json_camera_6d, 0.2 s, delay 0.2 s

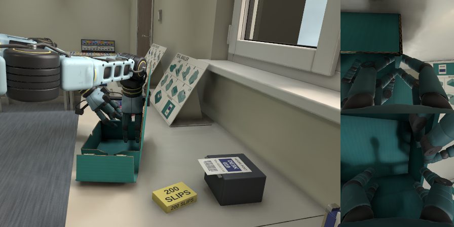R -122 49 873, -6 83 55, -2 -55 83, 90, tips 19 -53 131, 19 53 131, -19 45 132, -19 -52 131. L -182 27 929, 63 73 28, -5 -32 95, 3, tips 18 10 130, 19 -10 130, -19 -5 131, -19 5 131. Base. Camera 397, 6 -95 -31
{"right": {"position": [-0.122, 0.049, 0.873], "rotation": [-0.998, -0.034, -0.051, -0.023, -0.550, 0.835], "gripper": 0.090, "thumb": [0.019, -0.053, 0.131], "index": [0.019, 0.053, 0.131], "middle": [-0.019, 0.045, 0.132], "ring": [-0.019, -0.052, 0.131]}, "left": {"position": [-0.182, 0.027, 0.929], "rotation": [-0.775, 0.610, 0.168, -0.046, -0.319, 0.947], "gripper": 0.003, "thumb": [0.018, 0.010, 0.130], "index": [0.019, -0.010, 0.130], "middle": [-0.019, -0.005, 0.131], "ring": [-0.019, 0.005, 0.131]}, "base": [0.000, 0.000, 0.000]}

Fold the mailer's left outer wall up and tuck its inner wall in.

{"right": {"position": [-0.121, 0.051, 0.874], "rotation": [-0.998, -0.028, -0.052, -0.030, -0.512, 0.858], "gripper": 0.074, "thumb": [0.019, -0.052, 0.131], "index": [0.019, 0.035, 0.132], "middle": [-0.019, 0.051, 0.131], "ring": [-0.019, -0.052, 0.131]}, "left": {"position": [-0.180, 0.032, 0.932], "rotation": [-0.783, 0.601, 0.162, -0.048, -0.317, 0.947], "gripper": 0.004, "thumb": [0.018, 0.012, 0.130], "index": [0.019, -0.011, 0.130], "middle": [-0.019, -0.007, 0.131], "ring": [-0.019, 0.007, 0.131]}, "base": [0.000, 0.000, 0.000]}
